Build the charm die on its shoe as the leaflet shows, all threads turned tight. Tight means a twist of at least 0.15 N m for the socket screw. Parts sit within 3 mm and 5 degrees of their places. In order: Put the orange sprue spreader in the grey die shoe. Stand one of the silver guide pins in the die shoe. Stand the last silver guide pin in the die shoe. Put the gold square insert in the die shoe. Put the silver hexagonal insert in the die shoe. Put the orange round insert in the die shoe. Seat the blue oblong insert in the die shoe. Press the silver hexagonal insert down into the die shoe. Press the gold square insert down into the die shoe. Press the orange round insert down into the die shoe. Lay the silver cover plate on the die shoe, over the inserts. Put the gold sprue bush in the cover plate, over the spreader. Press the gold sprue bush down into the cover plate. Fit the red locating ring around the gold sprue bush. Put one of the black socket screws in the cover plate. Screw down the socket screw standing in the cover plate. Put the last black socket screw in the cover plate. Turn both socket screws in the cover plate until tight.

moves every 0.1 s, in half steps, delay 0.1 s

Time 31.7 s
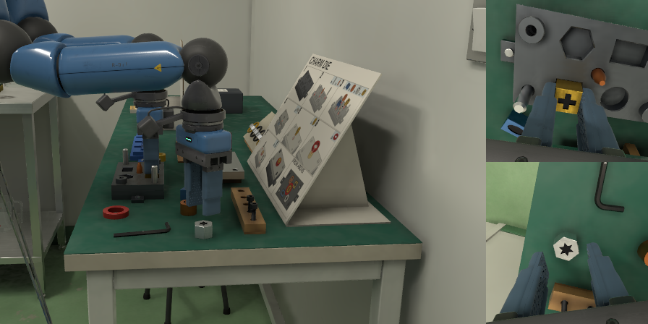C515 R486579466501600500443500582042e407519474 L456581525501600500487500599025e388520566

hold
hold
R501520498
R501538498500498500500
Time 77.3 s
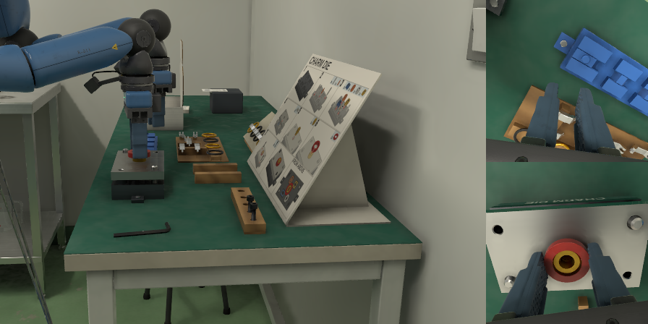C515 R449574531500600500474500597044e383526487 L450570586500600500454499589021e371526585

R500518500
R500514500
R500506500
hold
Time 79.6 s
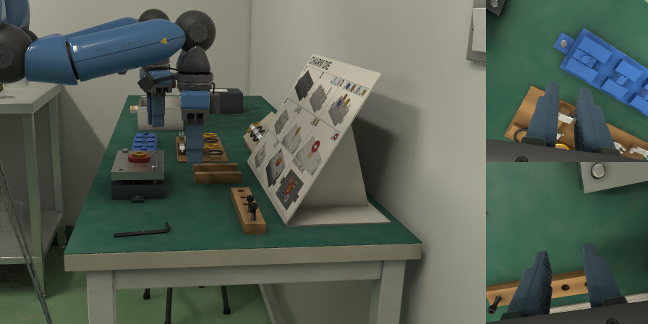C515 R482569504500600500487500599035e404520486 L450570586500600500454500589021e371526585

R583500432501500498496
R582500434
R566510445498500499500
R541526465
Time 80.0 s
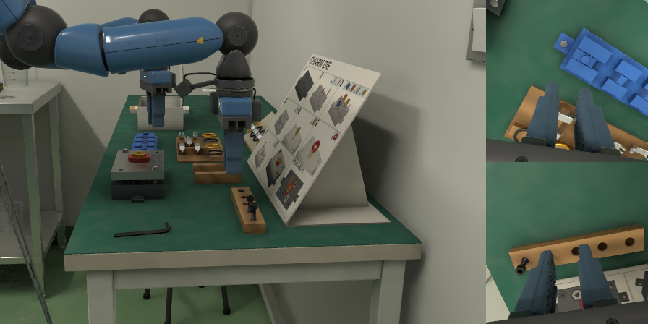C515 R500570489500600501487499599026e420512482 L450570586500600500454500589021e371526585

R519528484
R505514496
hold
hold
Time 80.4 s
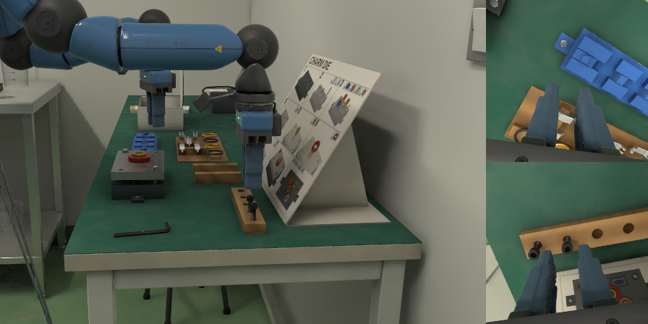C515 R506574484500600500487500599026e426507480 L450570586500600501454499589021e371526585

hold
R500516500 L500500500
R499530502
R497530500
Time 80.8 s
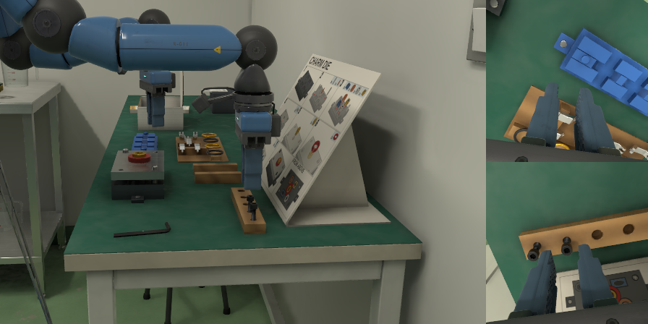C515 R506576484500600500487500599026e426507481 L450570586500600500454500589021e371526585

R500522500
R500512500
hold
hold
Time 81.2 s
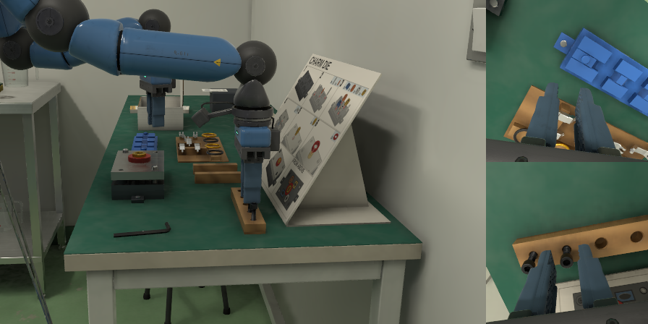C515 R506581484500600500487500599026e427507481 L450570586500600500454500589021e371526585

R500498500500500500474
hold
hold
hold
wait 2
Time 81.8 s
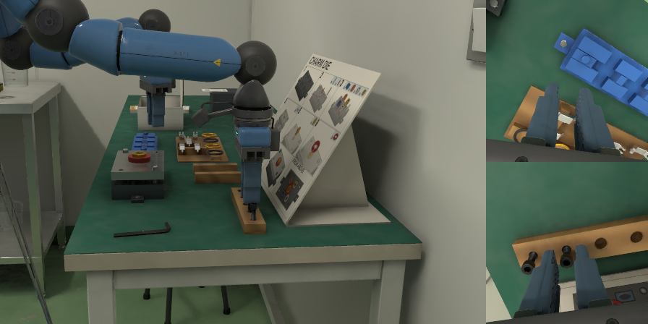C515 R506581484500600500487500599020e427507481 L450570586500600500454500589021e371526585

R500494500
R500474500
R496452502
R485430516
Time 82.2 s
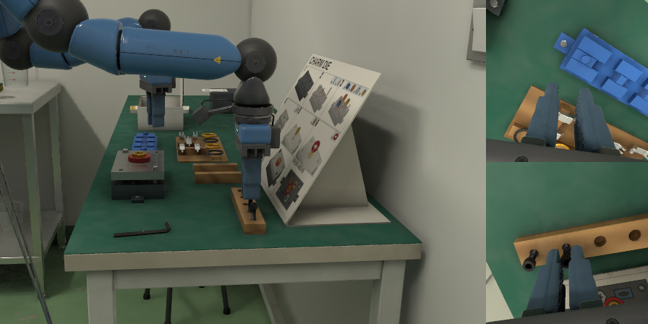C515 R506578484500600500487500599011e427507481 L450570586500600500454500589021e371526585

R471422536
R453446560
R438476576
R432494584
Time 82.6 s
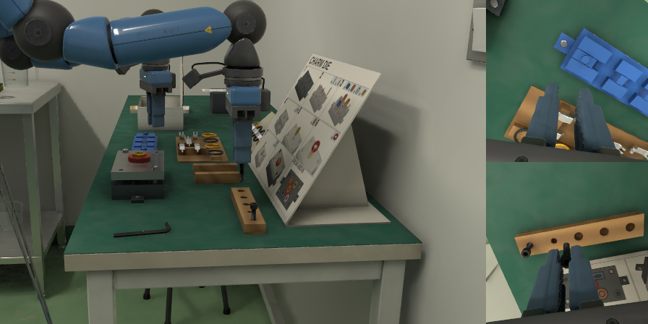C515 R500564492501600500487500599011e420512483 L450570586500600501454499589021e371526585

R431500589
R431502589
R434500585
R434500585
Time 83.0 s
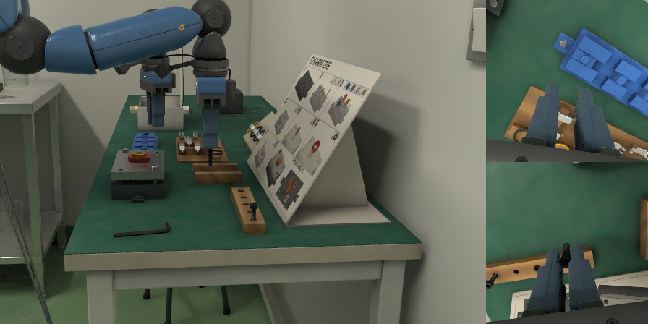C515 R485564511501600500487501599011e409518489 L450570586500600500454499589021e371526585

R433502587
R431500586
R432500584
R434500585
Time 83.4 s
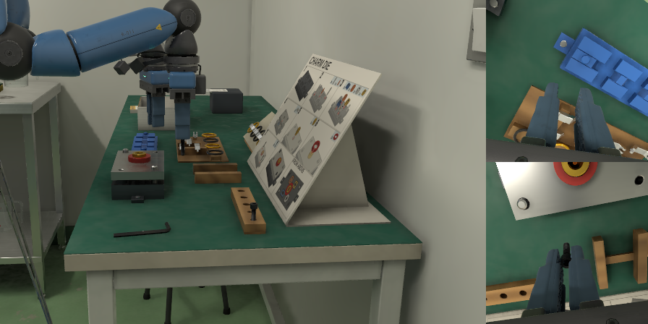C515 R470564530501600499487501599011e400520494 L450570586500600501454499589021e371526585

R436502582
R451510563
R470516540
R486512519
